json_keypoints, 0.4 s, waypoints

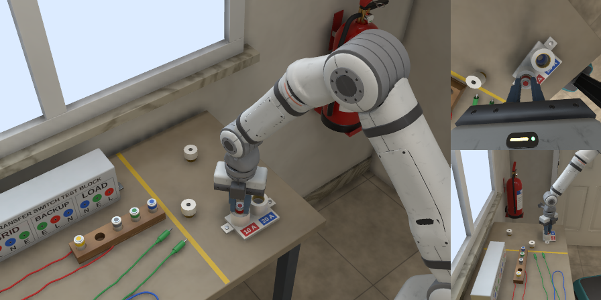R 560 -51 59, -1 0 -100, -89 -47 1, 20. Camera 93 595 1047, 44 -55 -71, -78 -62 0
{"arm": {"points": [560.7, -50.8, 179.4, 577.6, -41.4, 59.3, 542.3, -60.0, 59.5]}}

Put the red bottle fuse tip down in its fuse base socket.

{"arm": {"points": [560.2, -51.1, 177.2, 581.4, -39.4, 57.0, 537.1, -62.4, 57.3]}}
